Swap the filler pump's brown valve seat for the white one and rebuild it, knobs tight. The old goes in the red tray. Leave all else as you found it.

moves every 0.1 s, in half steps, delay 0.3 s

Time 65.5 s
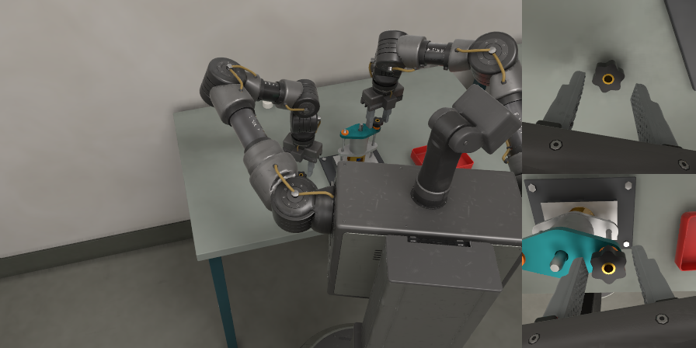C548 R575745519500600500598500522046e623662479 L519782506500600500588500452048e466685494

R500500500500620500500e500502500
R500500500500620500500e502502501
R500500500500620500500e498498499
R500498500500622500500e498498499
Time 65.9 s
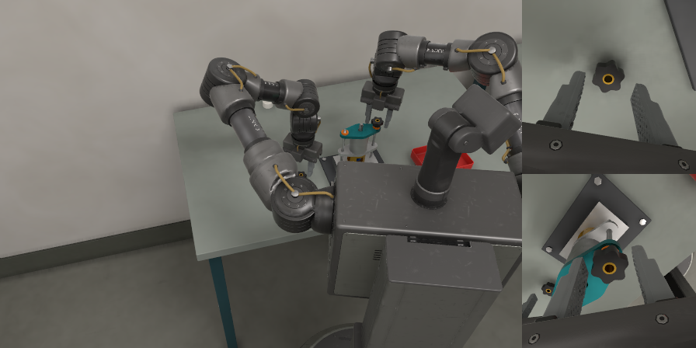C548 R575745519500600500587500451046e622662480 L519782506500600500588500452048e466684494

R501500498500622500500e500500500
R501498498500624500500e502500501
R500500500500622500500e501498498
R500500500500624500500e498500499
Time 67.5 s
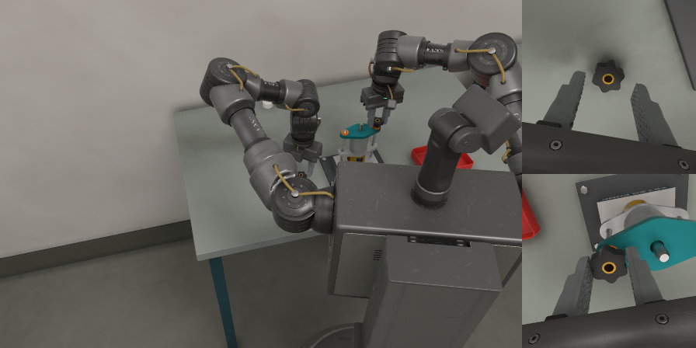C548 R575745519500600500404500472034e622663480 L519782506500600500588500452048e466684494

R500498500500378500500
R500498500500378500500e488472480
R500498500500376500500
R500498500500378500500e491484488
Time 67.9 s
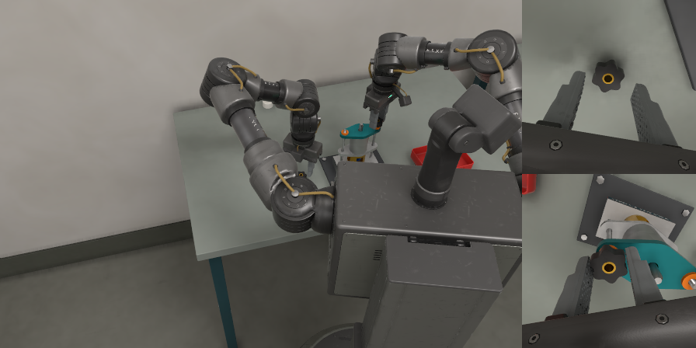C548 R575745519500600500446500416034e621657477 L519782506500600500588500452048e466684494

R500498500500380500500e496496498
R500498500500380500500e499502502
R500498500500378500500e501502503
R500498500500378500500e498498499
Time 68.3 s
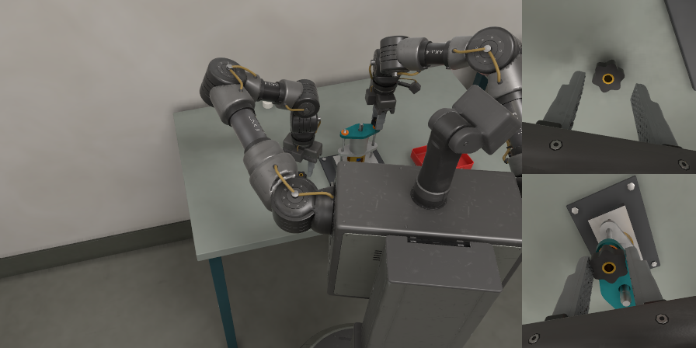C548 R575745519500600500518500402034e619654474 L519782506500600500588500452048e466684494

R500498500500378500500e496498498
R500498500500378500500e496500498
R500498500500378500500e499502502
R500498500500380500500e499500502
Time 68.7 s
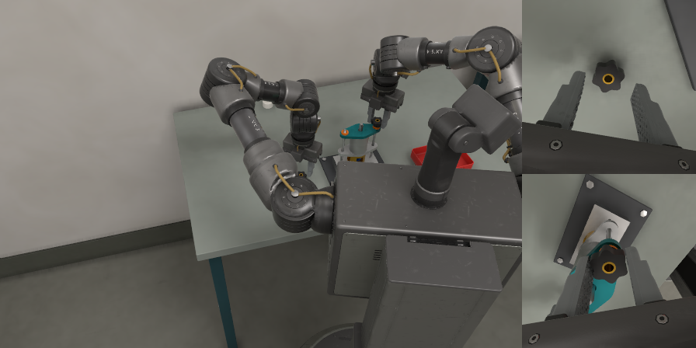C548 R575745519500600500590500457034e619654474 L519782506500600500588500452048e466684494

R500498500500380500500e497500501
R500498500500378500500e498500499
R500498500500378500500e496498498
R500498500500378500500e496496498
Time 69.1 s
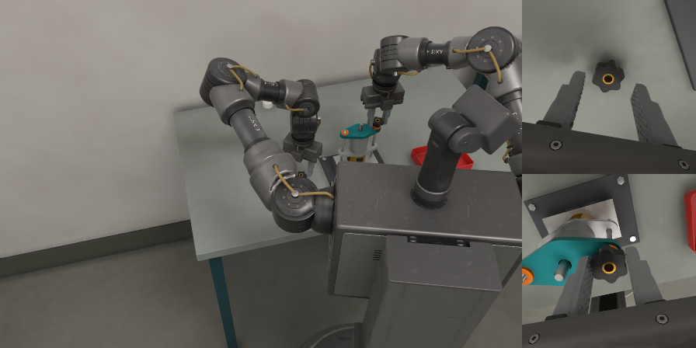C548 R575744519500600500592500539034e619654474 L519782506500600500588500452048e466684494

R500498500500378500500e498498499
R500498500500378500500e500502500
R500498500500378500500e502502501
R500498500500378500500e499498497
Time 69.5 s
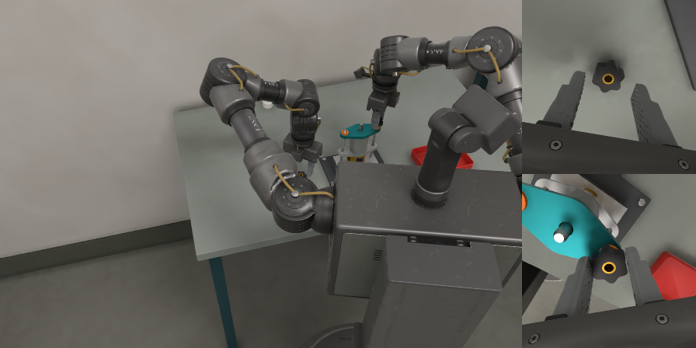C548 R575744519500600500541500591034e619654474 L519782506500600500588500452048e466684494

R500498500500376500500e499496497
R500498500500378500500
R500498500500404500500
R500498500500448500500
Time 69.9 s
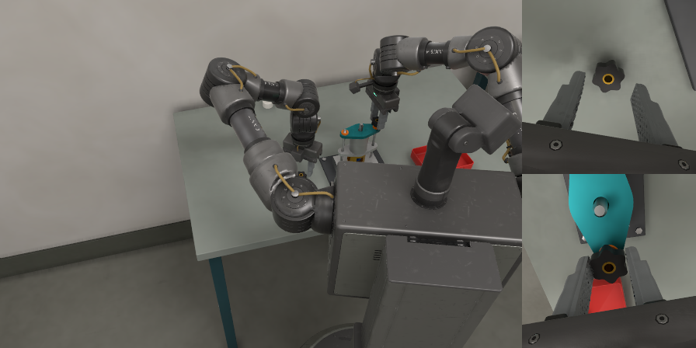C548 R575744519500600500449500586034e619654474 L519782506500600500588500452048e466684494

hold
hold
hold
R500498500500500500512
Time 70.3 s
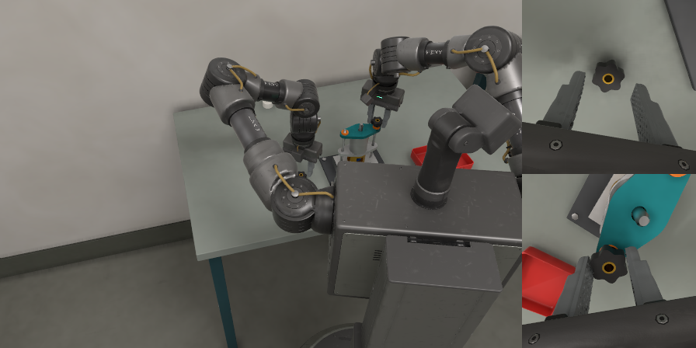C548 R575744519500600500412500548034e618652473 L519782506500600500588500452048e466684494

hold
hold
hold
R500502500500526500500
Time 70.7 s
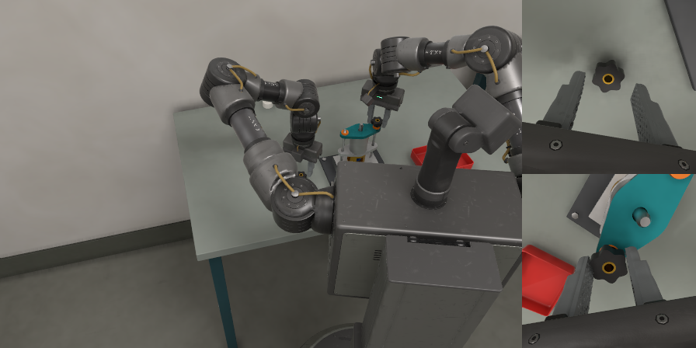C548 R575744519500600500412500548046e617652472 L519782506500600500588500452048e466684494

R500502500500570500500
R500500500500606500500
R502498501500620500500
R502500501500622500500
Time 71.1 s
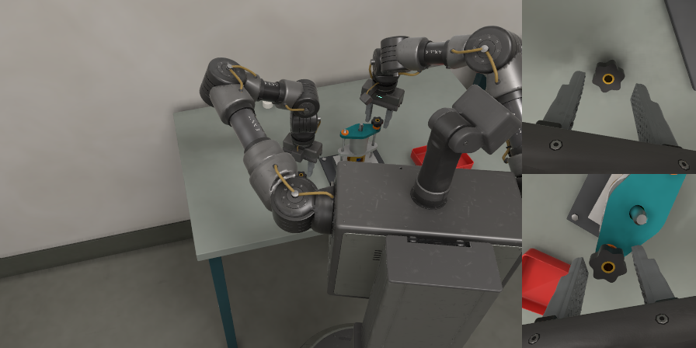C548 R575744519500600500424500564046e618653474 L519782506500600500588500452048e466684494

R501500498500622500500
R499500497500620500500
R500500500501620498500
R502500501501622498500e503518511
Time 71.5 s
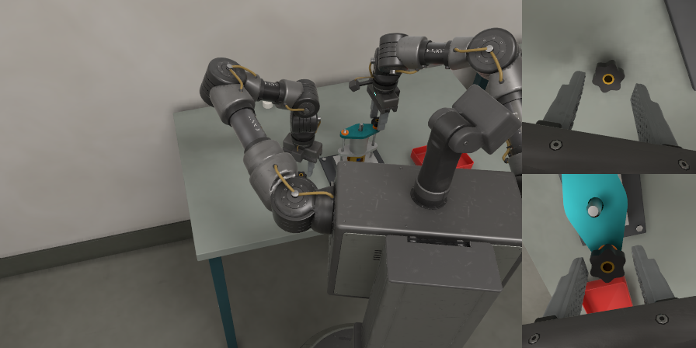C548 R575744519500600500487500599046e621657476 L519782506500600500588500452048e466684494

R500500500500620500500e502508505
R501500498500622500500e502502501
R499500497500624500500e498500499
R500500500500622500500e498500499
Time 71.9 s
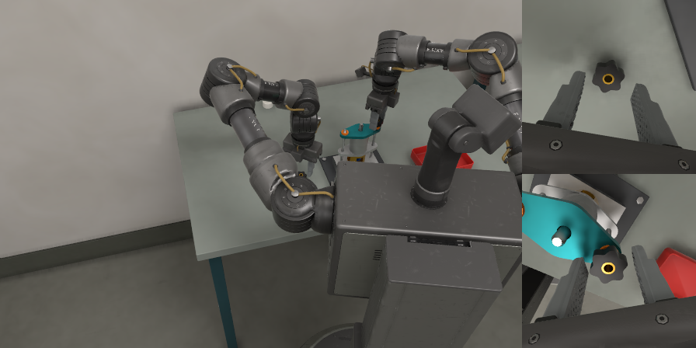C548 R575744519500600500572500569046e622662479 L519782506500600500588500452048e466684494

R500500500500622500500e500502500
R500500500500620500500e500502500
R500500500500624500500e500498500
R500498500500624500500e498496499
